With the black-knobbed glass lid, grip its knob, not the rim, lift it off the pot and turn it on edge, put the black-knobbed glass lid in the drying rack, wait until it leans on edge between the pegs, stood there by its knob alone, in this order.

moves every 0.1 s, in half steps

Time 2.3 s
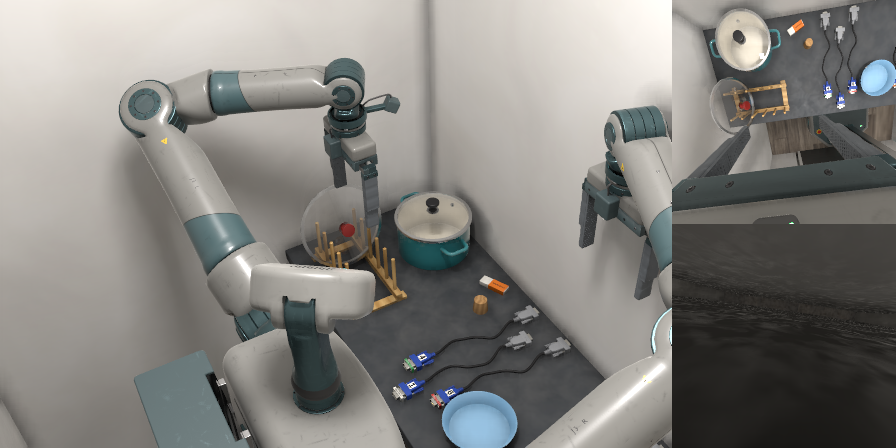C541 R593754501500600500541500409128e593710419 L490765569500600500541500409128e405704566

R499498496 L499498496
R492498494e498494498 L505502505502500498500
R481498488e494480491 L516506517503500495500
R463498482e494472481 L531514536504500491500
R445498474 L545524553505500487460
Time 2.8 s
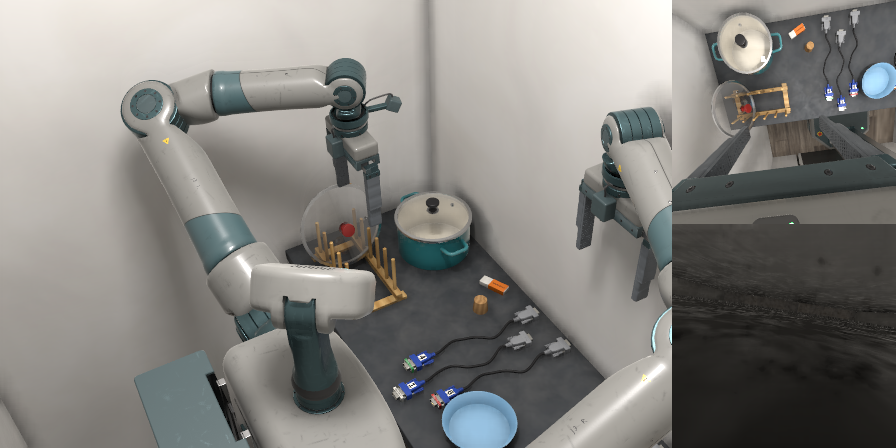C541 R591754500500600500541500409128e592707417 L492766571502600501541500409128e406705567

R431498467 L562534572508500482460
R424498462 L575542587511500477468
R424498462 L586550597515500474500
R430498465 L591556602516500472500
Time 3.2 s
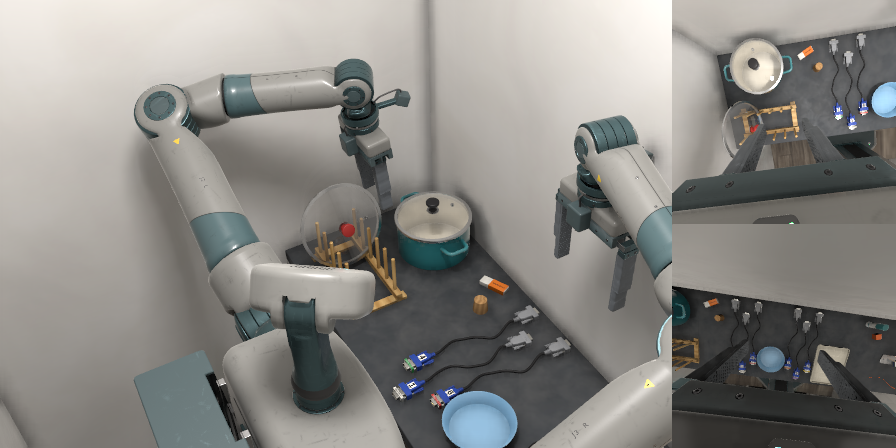C541 R581754495501600500541500409128e592704413 L502772583512599505541499409067e409711573

R444498472 L592560604515500468500
R461498480 L591566602517498465500
R475498487 L586568597518498463500
L580570590518498463500
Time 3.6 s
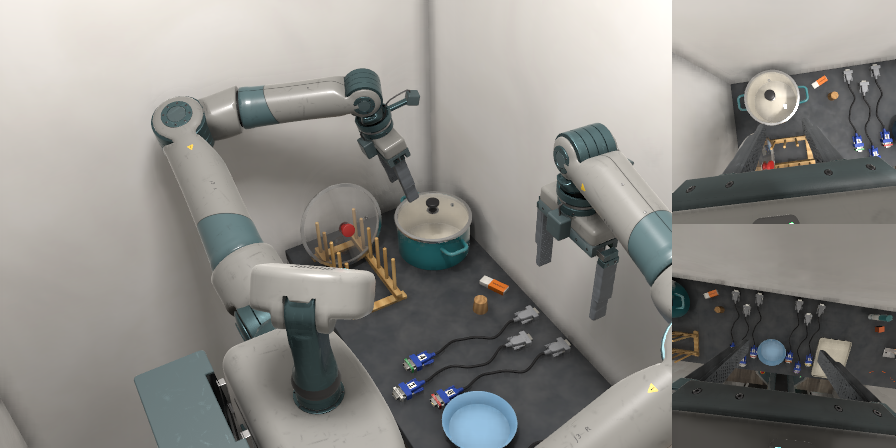C541 R573754492500600500541500409128e593703411 L516782599528595512542499409067e413723580

L569564577517500465500
L557556561516500470500
L543544544513500476500
L529532528510500481500
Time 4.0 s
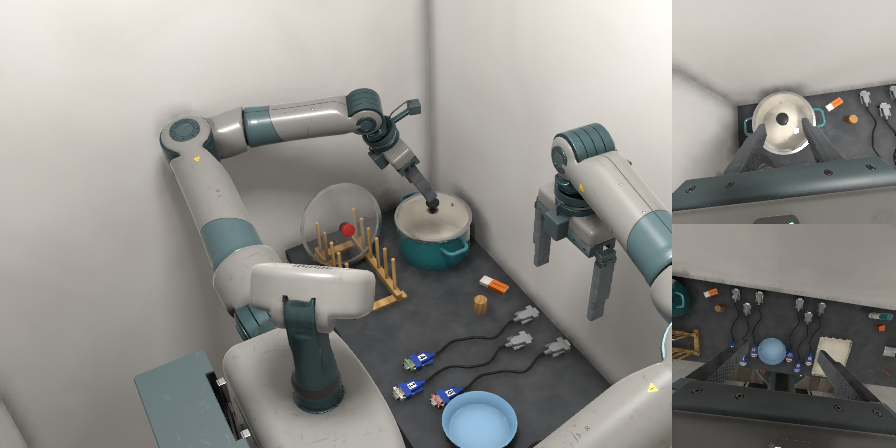C541 R573754492500600500541500409128e593703410 L526792610543588519542500409067e413735583

L516518515
L508508506505500493500
hold
hold
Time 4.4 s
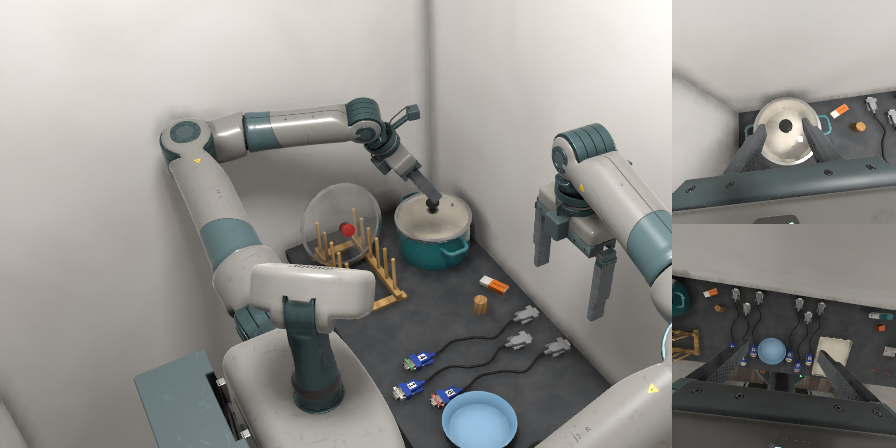C541 R573754492500600500541500409128e593703410 L528795613547585522542500409067e412735583

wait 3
R499498496
R497496495 L497496495
L497494495
hold
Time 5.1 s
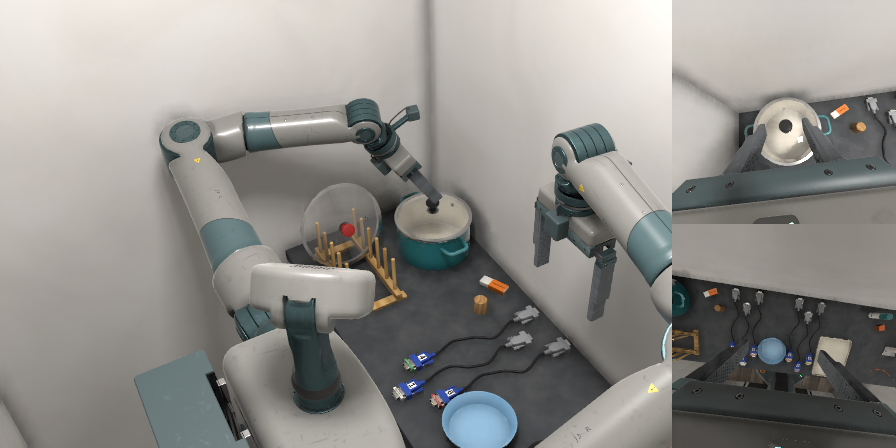C541 R573754492500600500541500409128e593703410 L528795612548585522542500409067e412735582

R499498494
hold
hold
hold
L502508498
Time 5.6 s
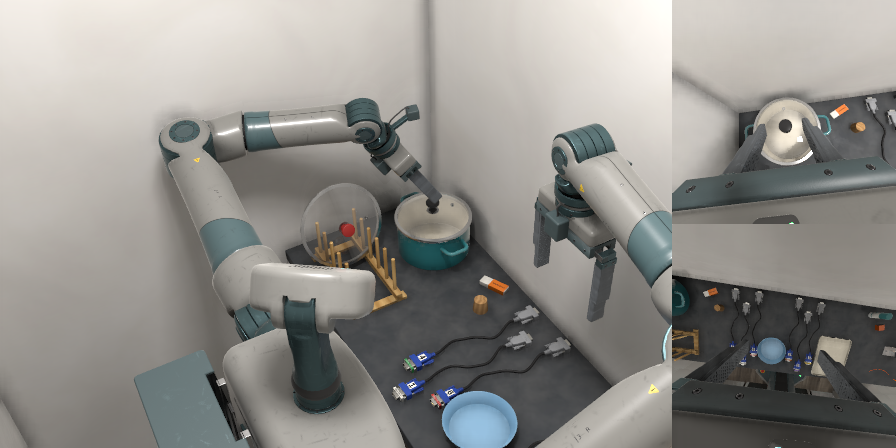C541 R573754491500600500541500409128e593703410 L528794612548585522542500409067e412735582

L506522499
L508536500
L511546504
L511546504
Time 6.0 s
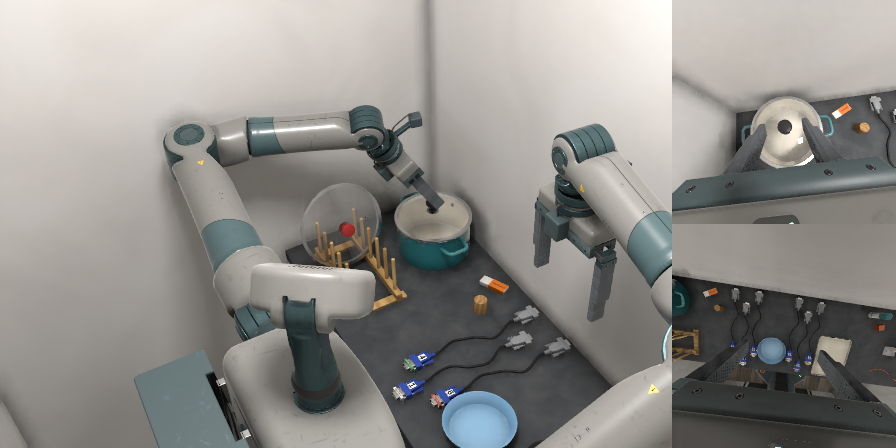C541 R573754491500600500541500409128e593703410 L529800613547585522542500409067e413738583

L511542502
L508534500
L506528501
L504518499
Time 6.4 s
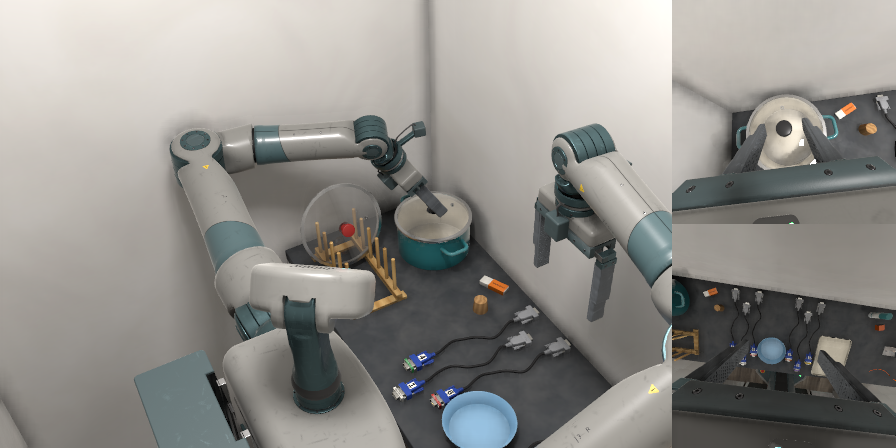C541 R573754491500600500541500409128e593703410 L531806613547585522542500409067e415743585

L502510500
hold
hold
hold
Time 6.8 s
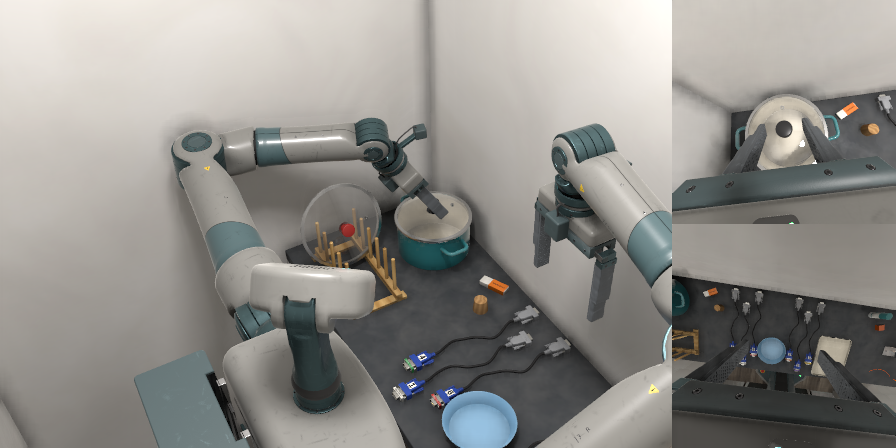C541 R573754491500600500541500409128e593703410 L531807614548585522542500409067e415744585

L500498498500500500460
L500498498500500500460
L500498498500500500460
L497496497500500500471
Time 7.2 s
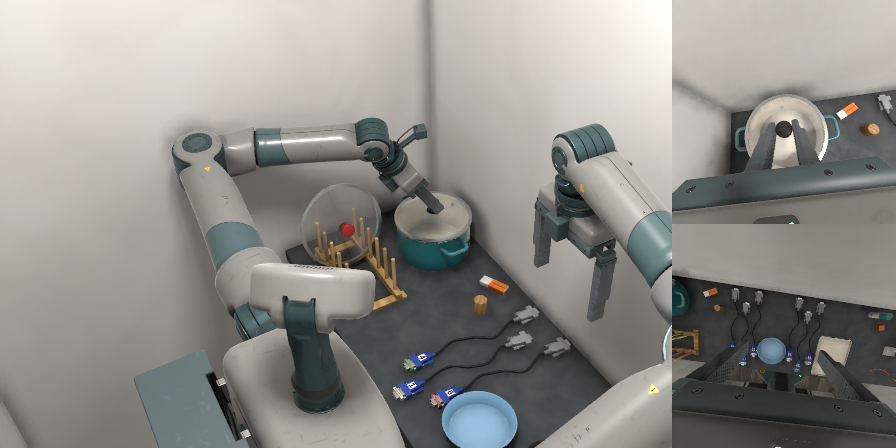C541 R573754491500600500541500409128e593703410 L531807614547585522542500409030e415745585

hold
hold
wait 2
R497496497
R497490497e497490503 L500490498e505502503
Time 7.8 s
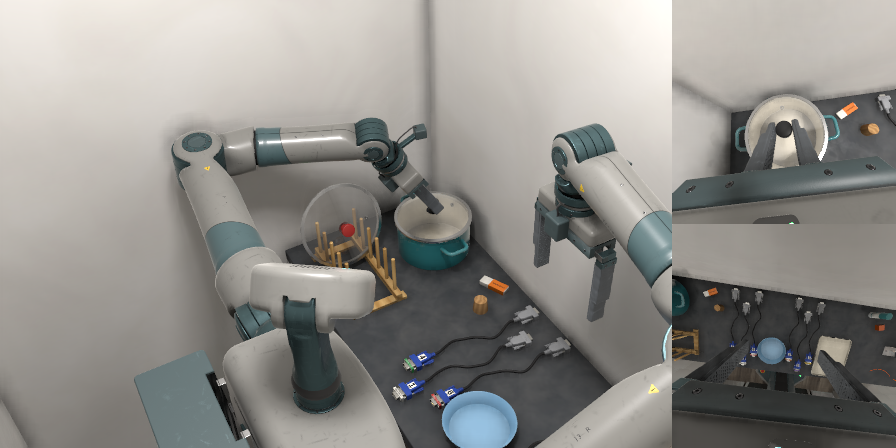C541 R573754491500600500541500409128e593703410 L531807614547585522542500409030e415745585

R499482496e497480503 L500480498e505494503
R500472498e498470502 L500468498e502482502
R499462496e499464504 L497458497e502470502
R499452496e499456504 L497448497e502460502
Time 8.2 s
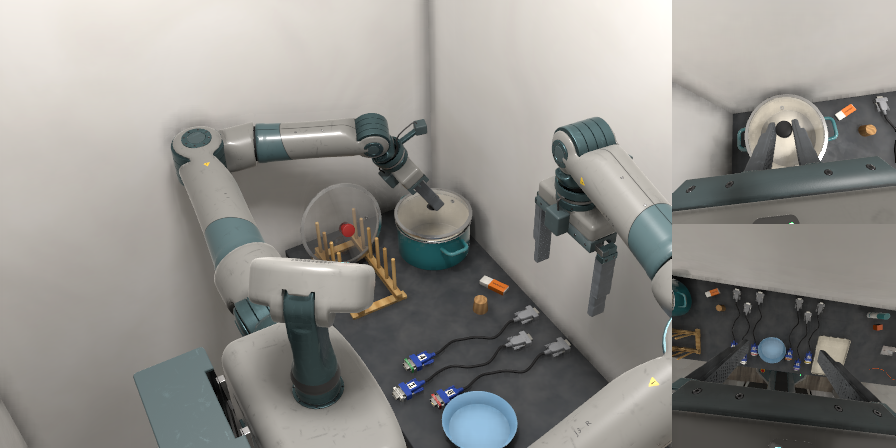C541 R573750491500600500541500409128e592699410 L532804614547585522542500409030e415741585

R499442496e499450504 L497438497e502454502
R499432496e497442505 L497428497e502450502
R497432497e497440505 L497428497e502450502
R497432497e497440505 L497430497e502450502
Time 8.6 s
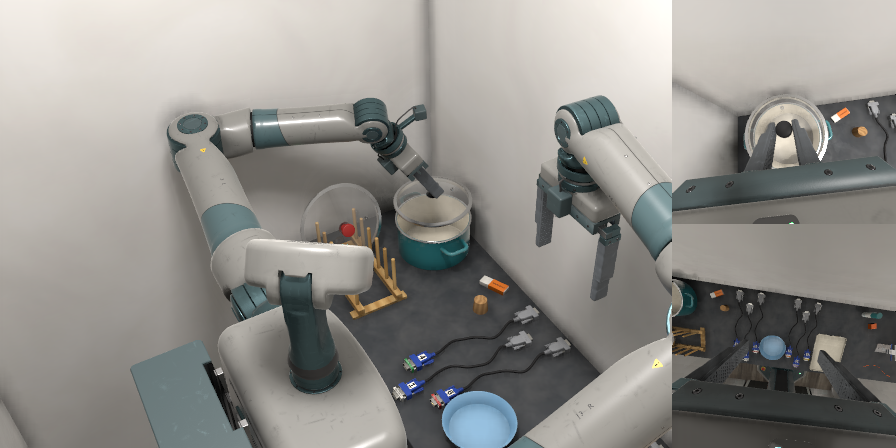C541 R573741491500600500541500409128e592690410 L531794614547585522542500409030e415733585

R497438497e499444504 L498434498e502450502
R499438496e499446506 L498436498e502452502
R499442496e501448506 L498440498e502452502
R499442496e501446504 L499440496e502450502
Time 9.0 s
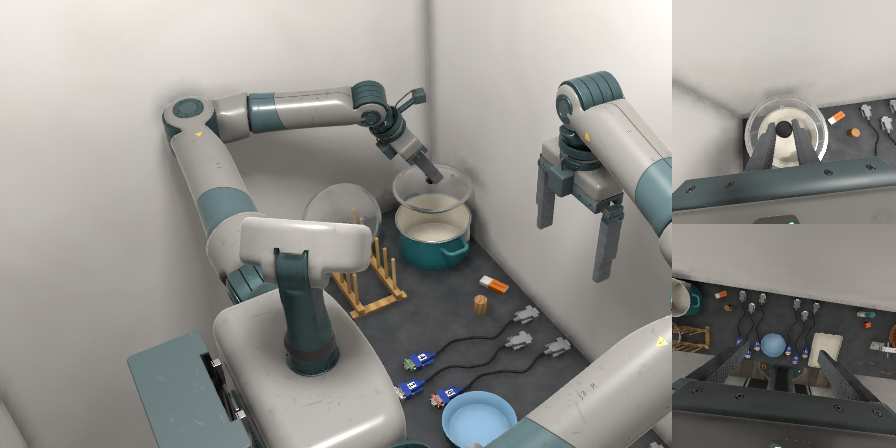C541 R573731491500600500541500409128e592681410 L531785614547585522542500409030e415724585

R499440496e499444504 L499438496e502450502
R499440496e499444504 L499438496e502452502
R497442497e499446504 L497438497e502452502
R497444497e499446506 L497440497e502454502
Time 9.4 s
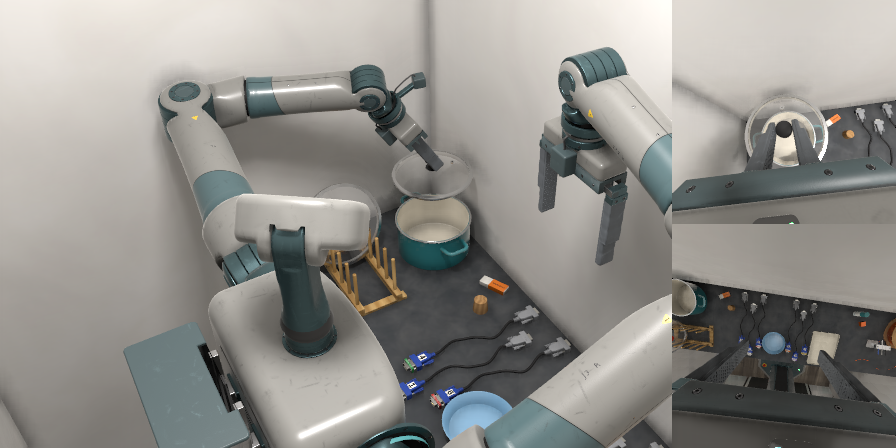C541 R573723491500600500541500409128e592672410 L531776614547585522542500409030e415715585

R497444497e501446506 L497442497e502452502
R499440496e501444506 L497438497e502450502
R499436496e499442506 L497434497e502446502
R499438496e499442504 L497434497e502448502
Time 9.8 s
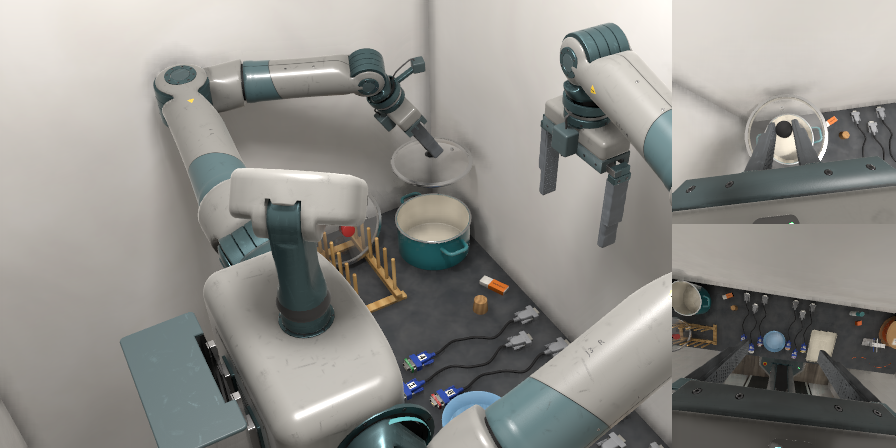C541 R573714491500600500541500409128e592663410 L531767614547585522542500409030e415706585

R499440496e499444504 L497436497e502450502
R499444496e499446504 L497440497e502452502
R499444496e499448506 L497442497e502454502
R499444496e501448506 L499442496e503454503
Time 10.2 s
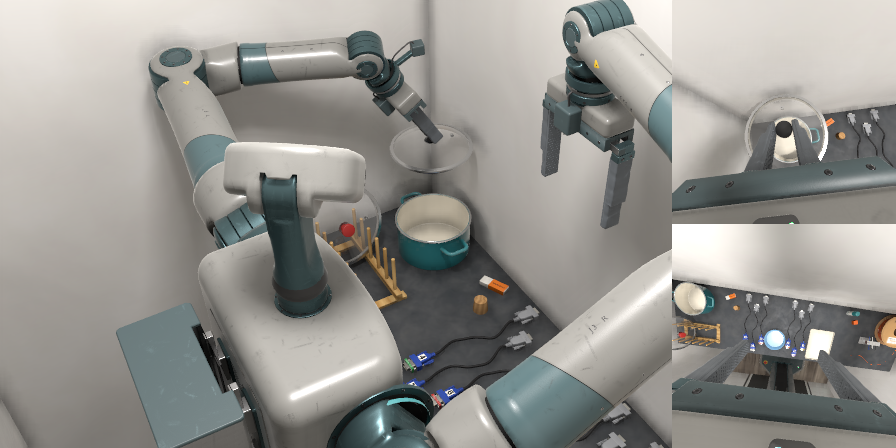C541 R573705491500600500541500409128e592655410 L531759614547585522542500409030e415697585

R497438497e499444506 L499436496e503452503
R497438497e499442506 L499434496e503450503
R497438497e499442506 L497434497e502448502
R497440497e499442504 L497436497e502448502
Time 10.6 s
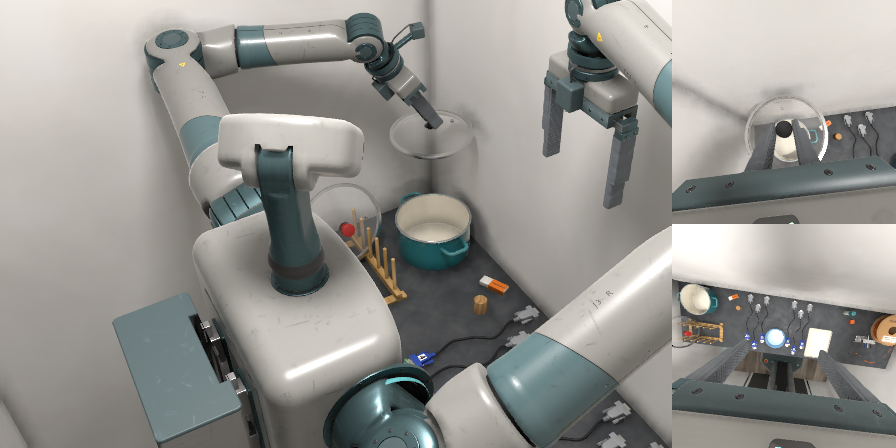C541 R573696491500600500541500409128e592646410 L532749614547585522542500409030e415688585

R499440496e499444504 L497436497e502450502
R499442496e499446504 L497440497e502452502
R499442496e499448504 L497440497e502454502
R499444496e501450506 L497442497e502456502
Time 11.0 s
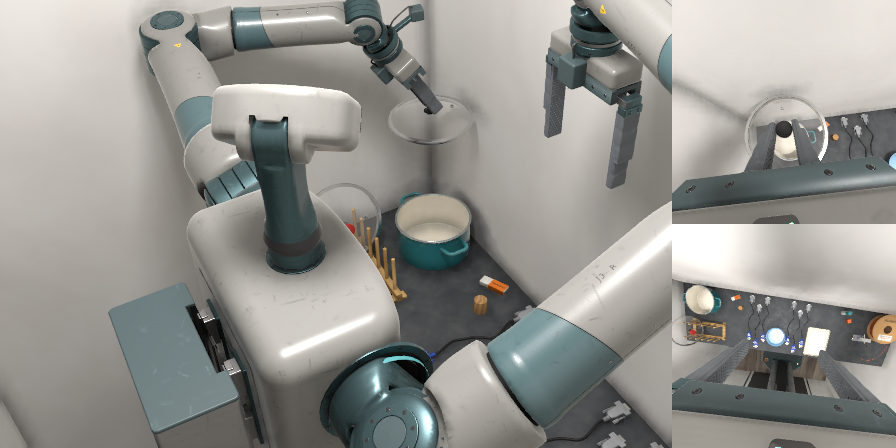C541 R573687492500600500541500409128e592637410 L531741614547585522542500409030e415679585

R499440494e499446506 L497438497e502454502
R499442494e501446506 L497440497e503454503
R497446495e501446504 L497442497e503450503
R497452497e503450505 L497450497e505452503
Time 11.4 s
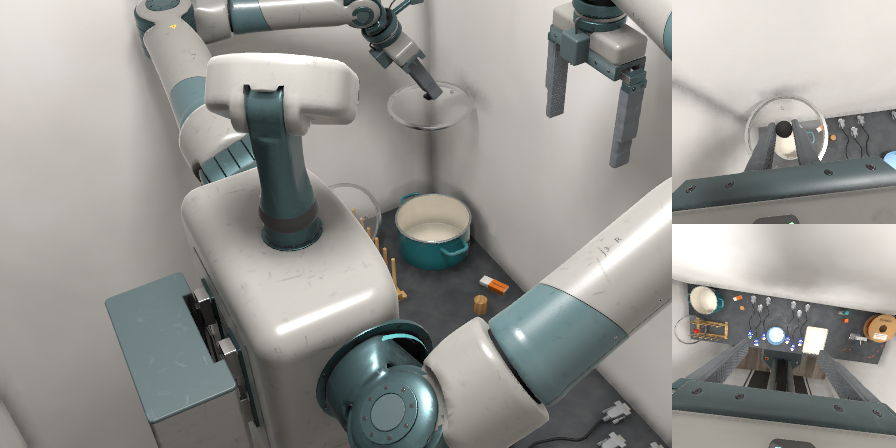C541 R573679491500600500541500409128e592628410 L531732614547585522542500409030e415671585

R497462497e503458505 L497458497e505462503
R499472496 L497470497e500478502
Le502492502
hold
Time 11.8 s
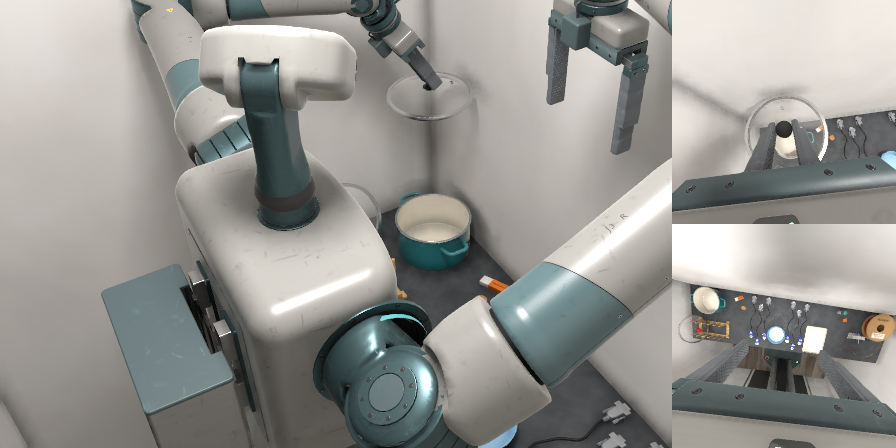C541 R573674491500600500541500409128e593623410 L531728614547585522542500409030e415665585

R499494496
hold
hold
hold
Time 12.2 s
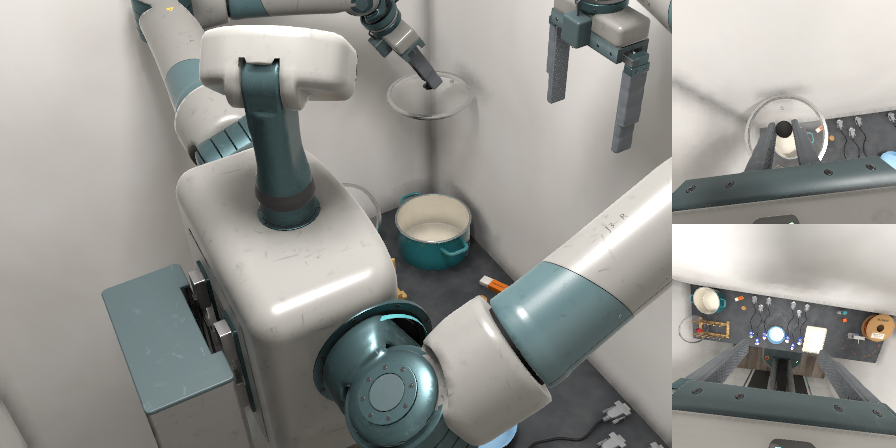C541 R573674492500600500541500409128e592622410 L531727614547585522542500409030e415664585

L493510489509500502500
L490532484516500507500
L481560472527500512500
L475582461537500518500
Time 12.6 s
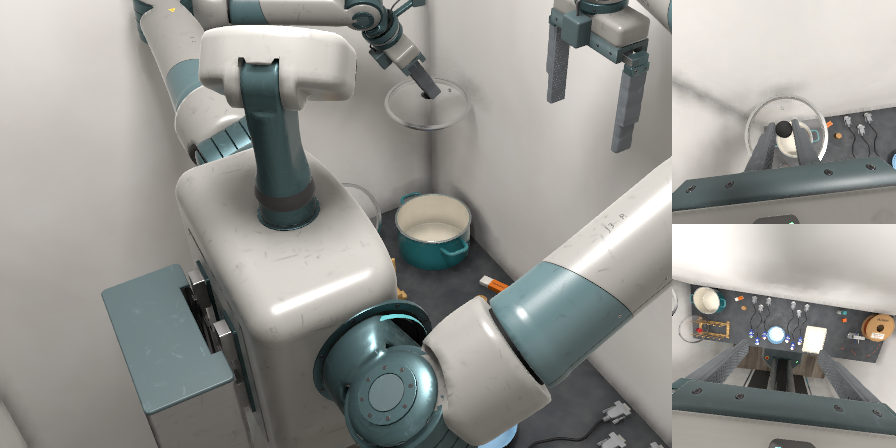C541 R573674491500600500541500409128e592622410 L530733612544585529542510410030e416665585

L466592450544500521500
L460596442546500520500
L453592437546500520500
L450588434548500520500
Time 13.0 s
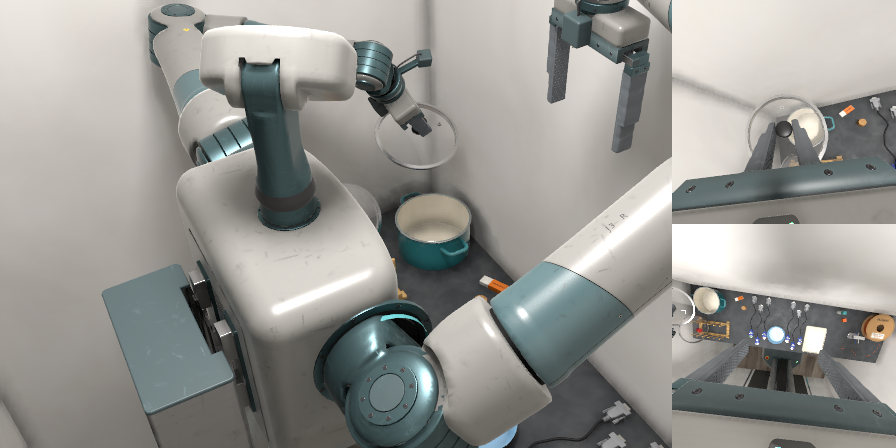C541 R573674491500600500541500409128e592622410 L524749604534580549539536415030e418678587

L445582431548500522500
L443580429548500522500
L442576427548500522500
L440574426548498522500
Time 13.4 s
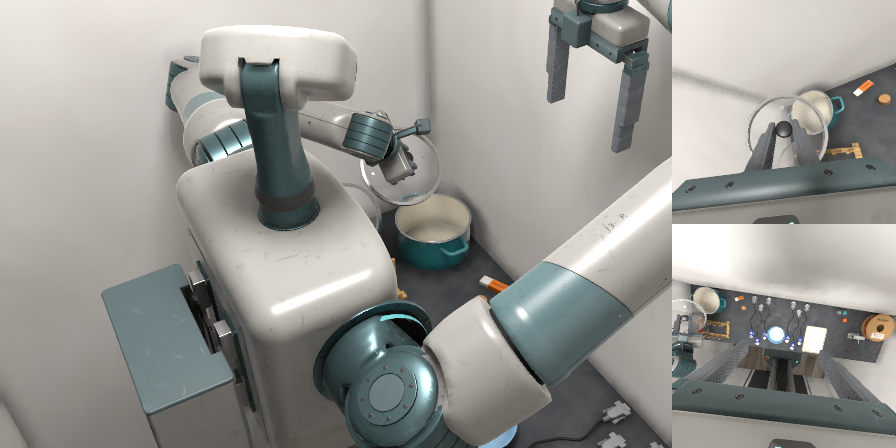C541 R573674492500600500541500409128e592622410 L515762594526568569533560428030e422702584

L440570426548498522500
L440566428546498522500
L443560431544498523500
L450556435544498523500e507628423
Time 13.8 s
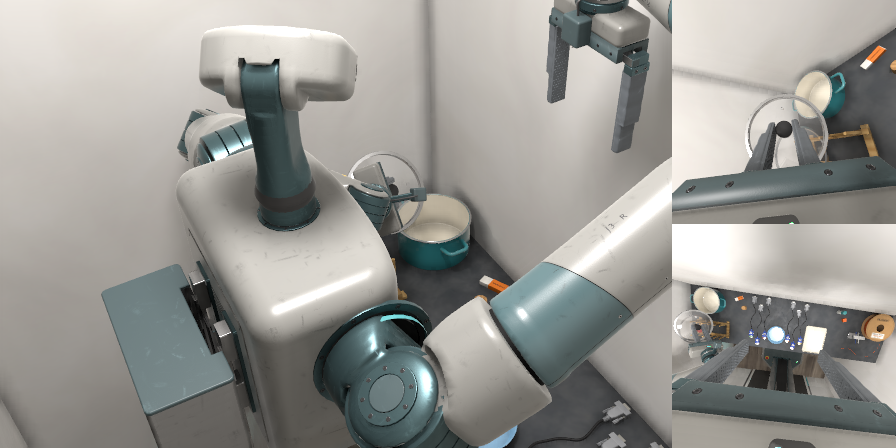C541 R573674491500600500541500409128e592622410 L507772584518552584526579445030e425726576

L453552439544498521500e485632399
L454552443546498522500e469630382
L455546449546498520500e463612383
L459540456544500521500e468590397
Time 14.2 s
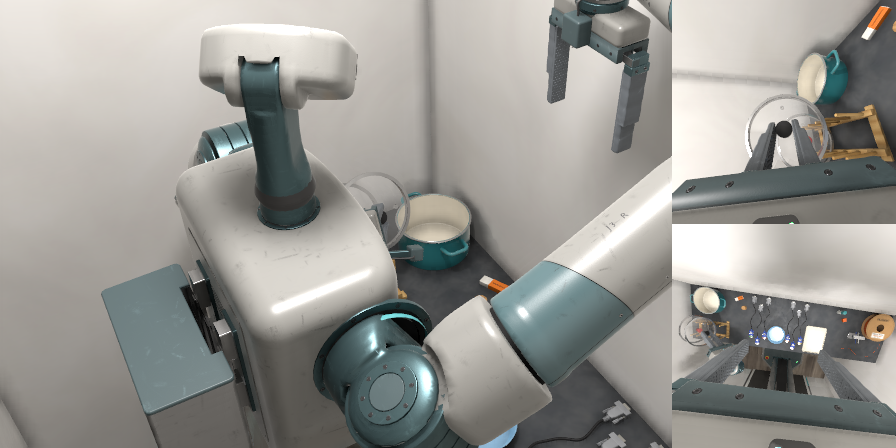C541 R573674491500600500541500409128e592622410 L500781576513532594516593466030e422745560

L469532464537500518500e477566417
L480524474528500514500e484548438
L488512482518500508500e493530459
hold
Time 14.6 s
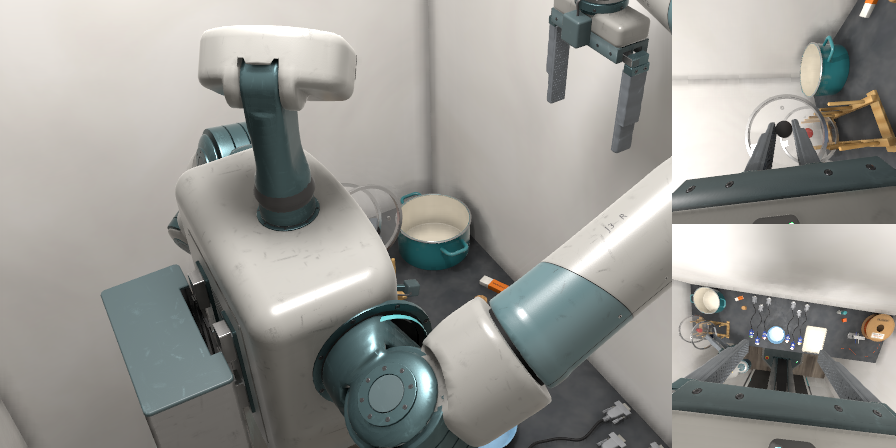C541 R573674491500600500541500409128e592622410 L497785572511519598509597480030e418754548

L497498495
hold
L500498498502500502500
hold
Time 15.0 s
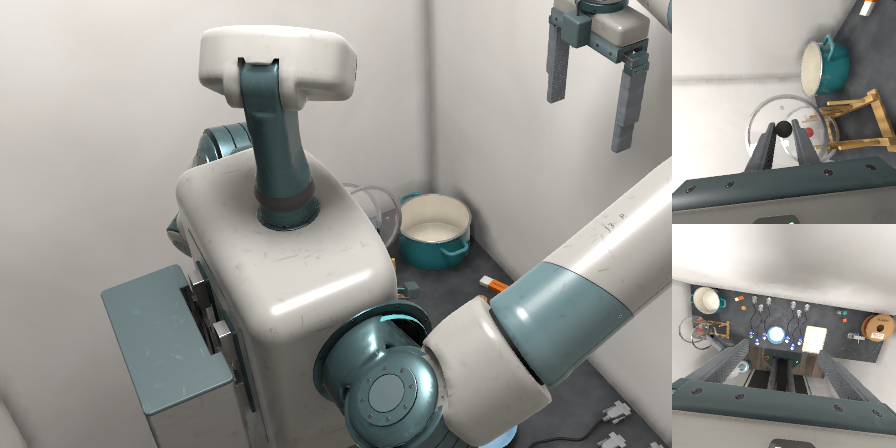C541 R573674491500600500541500409128e592622410 L497785572511518598509598481030e418755547

hold
L500512500502502500500e491506486
L500528500502504500500e481512472
L498548500e475520454
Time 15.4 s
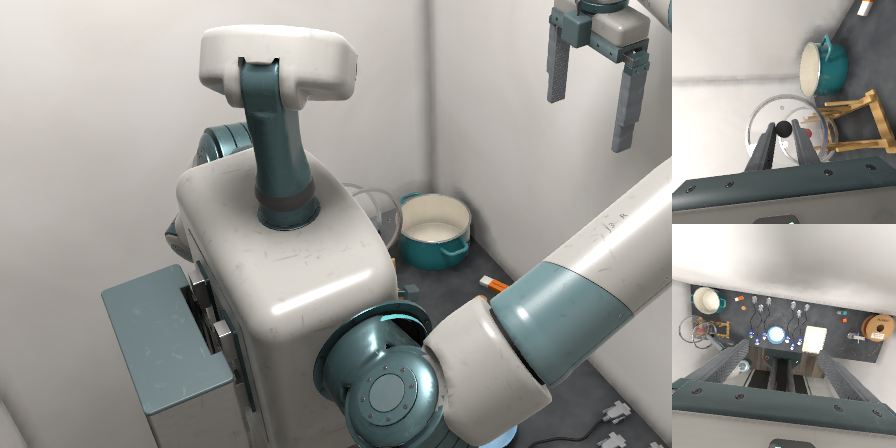C541 R573674492500600500541500409128e592622410 L497788572512518598508598481030e417755546

L496562501500502498500e475526444
L496568501e477528437
L496572501495500497500e480528439
L496570501493502497500e487522452
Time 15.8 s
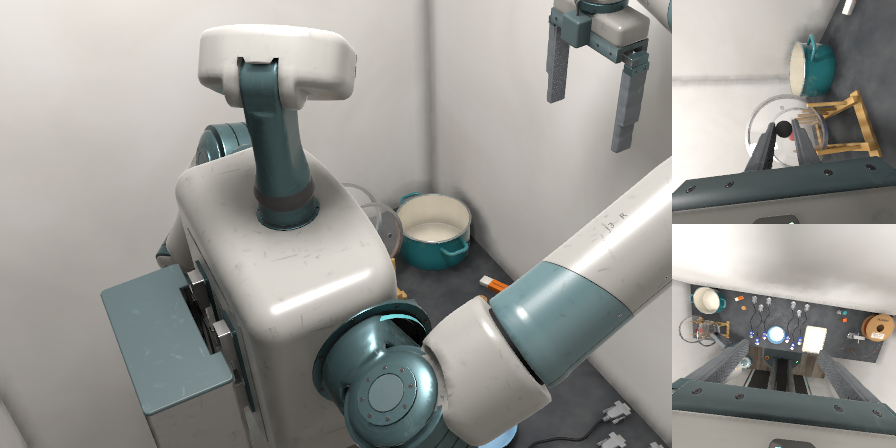C541 R573674491500600500541500409128e592622410 L497798573512519597510597480030e413759537

L496564501493502497500
L496556501493500497500
L496546501495500497500
L498536500
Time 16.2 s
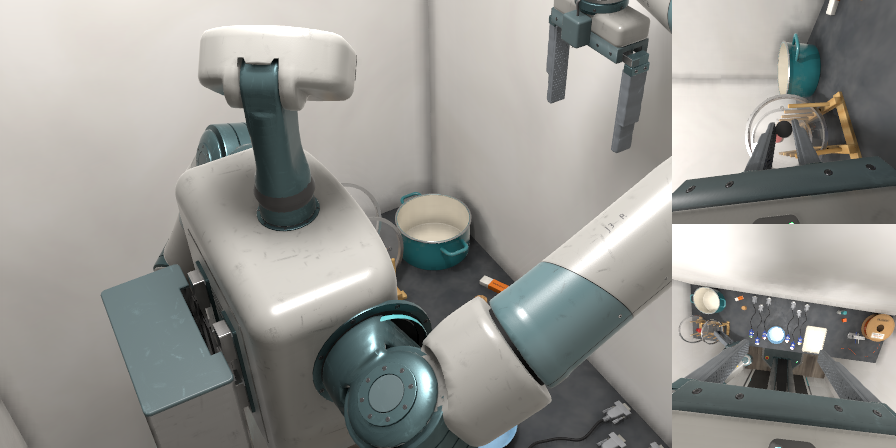C541 R573674492500600500541500409128e592622410 L496807574513522597511596476030e412761532

L498528500498500498500
L500518498
L500510498
L500504498
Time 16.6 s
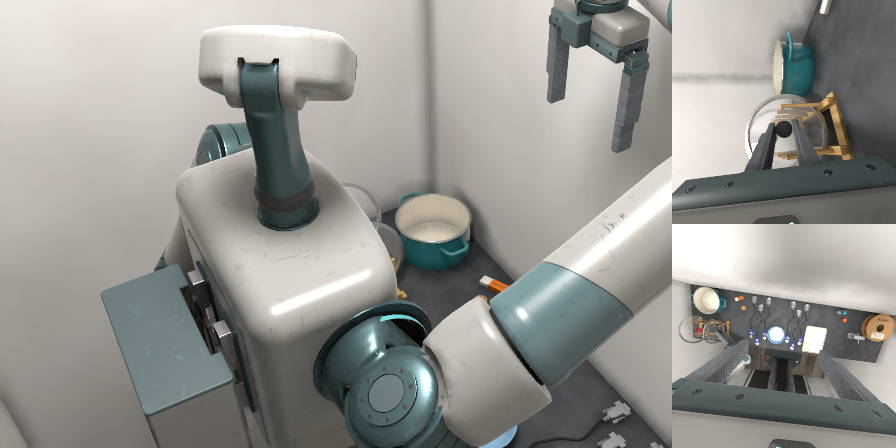C541 R573674491500600500541500409128e592622410 L496811574513523596512596475030e413762531

hold
hold
hold
L500502498500500500527
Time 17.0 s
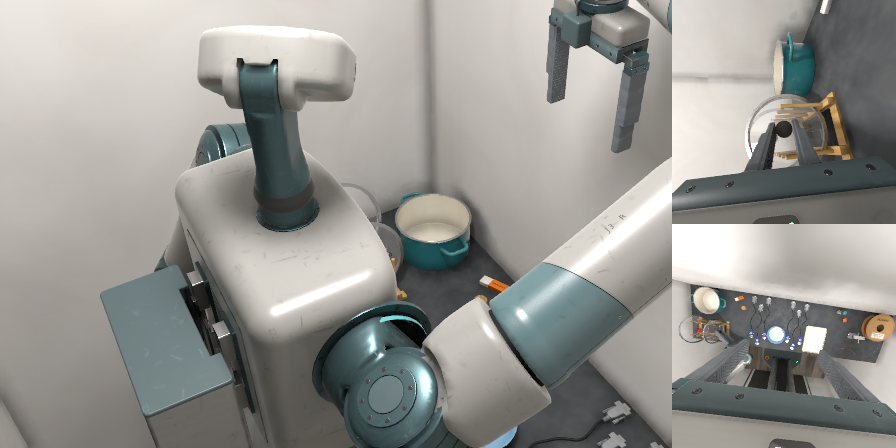C541 R573674491500600500541500409128e592622410 L496811574513523597512596476030e413762531

hold
hold
hold
L497496495500500502508
